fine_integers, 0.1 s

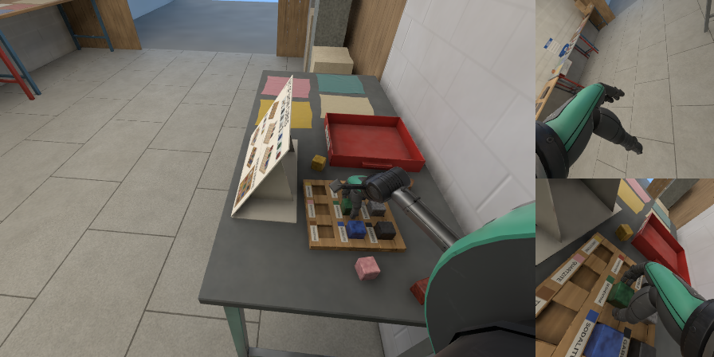R 413 -460 37, 0 -3 -100, 89 -45 1, 55, tips 15 12 124, 24 81 125, 7 82 125, -10 40 65, -22 39 59. L 431 444 352, 0 0 -100, -100 0 0, 96, tips 15 12 123, 21 -106 124, 4 -106 125, -13 -107 122, -28 -104 102. Base. Head -25 42. Camera 90 -35 593, 65 -31 -69, -42 -91 1
41257,-46021,3712,26506,16403,-239,5465,1474,1192,12450,2406,8138,12547,673,8175,12499,-1026,4009,6524,-2165,3923,5940,43051,44374,35196,22196,-22224,10,9600,1503,1198,12309,2112,-10564,12424,400,-10618,12530,-1256,-10691,12154,-2815,-10436,10223,0,0,0,-4367,7328

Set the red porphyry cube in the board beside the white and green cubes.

41260,-46018,4099,26507,16404,-238,5522,1491,1152,12447,2404,8159,12548,671,8182,12495,-1028,4015,6579,-2141,3932,5937,43055,44372,35199,22195,-22224,7,9600,1502,1197,12309,2112,-10564,12424,400,-10618,12530,-1257,-10691,12154,-2816,-10436,10223,-5,-1,1,-4372,7328
